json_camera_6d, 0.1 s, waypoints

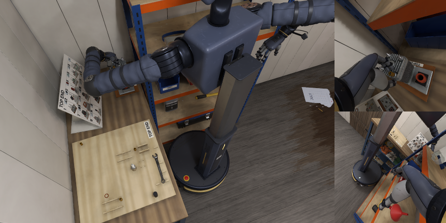R 601 -321 1259, 3 55 83, -88 41 -24, 96, tips 15 -12 123, 21 106 124, 4 106 125, -13 107 122, -28 104 102. L -338 -282 1338, 3 54 84, -34 80 -50, 28, tips 15 -25 124, 24 -68 126, 6 -68 125, -10 -40 62, -22 -39 56. Base. Camera 1135, -4 -55 -83
{"right": {"position": [0.601, -0.321, 1.259], "rotation": [0.477, 0.722, -0.501, -0.878, 0.414, -0.239], "gripper": 0.096, "thumb": [0.015, -0.012, 0.123], "index": [0.021, 0.106, 0.124], "middle": [0.004, 0.106, 0.125], "ring": [-0.013, 0.107, 0.122], "little": [-0.028, 0.104, 0.102]}, "left": {"position": [-0.338, -0.282, 1.338], "rotation": [0.938, 0.273, -0.213, -0.345, 0.796, -0.497], "gripper": 0.028, "thumb": [0.015, -0.025, 0.124], "index": [0.024, -0.068, 0.126], "middle": [0.006, -0.068, 0.125], "ring": [-0.010, -0.040, 0.062], "little": [-0.022, -0.039, 0.056]}, "base": [0.000, 0.000, 0.000]}

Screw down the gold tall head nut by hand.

{"right": {"position": [0.601, -0.322, 1.260], "rotation": [0.481, 0.720, -0.501, -0.876, 0.416, -0.242], "gripper": 0.096, "thumb": [0.015, -0.012, 0.123], "index": [0.021, 0.106, 0.124], "middle": [0.004, 0.106, 0.125], "ring": [-0.013, 0.107, 0.122], "little": [-0.028, 0.104, 0.102]}, "left": {"position": [-0.337, -0.284, 1.338], "rotation": [0.985, 0.130, -0.113, -0.170, 0.836, -0.521], "gripper": 0.029, "thumb": [0.015, -0.024, 0.124], "index": [0.024, -0.069, 0.125], "middle": [0.006, -0.069, 0.125], "ring": [-0.010, -0.041, 0.062], "little": [-0.021, -0.039, 0.058]}, "base": [0.000, 0.000, 0.000]}
